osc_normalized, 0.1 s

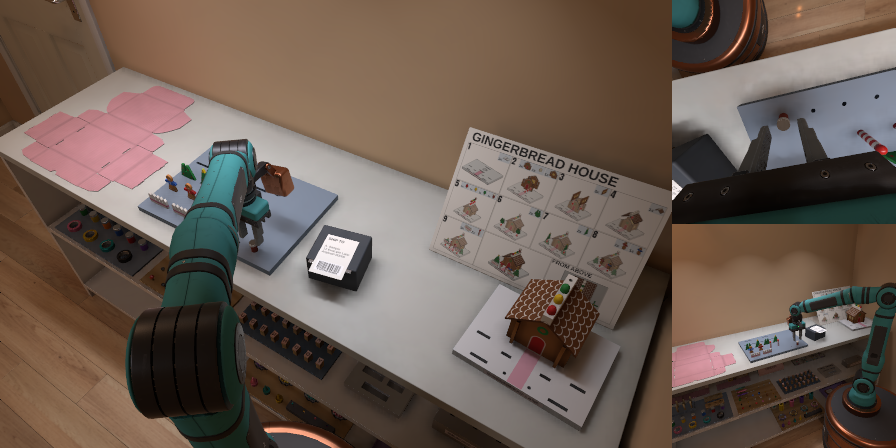R 518 165 68, 0 0 -100, 31 95 0, 38. Camera -227 -277 959, 66 21 -72, 25 -97 -5

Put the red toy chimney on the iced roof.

[0.001, 0.000, -0.038, 0.000, 0.000, 0.000, 0.32]
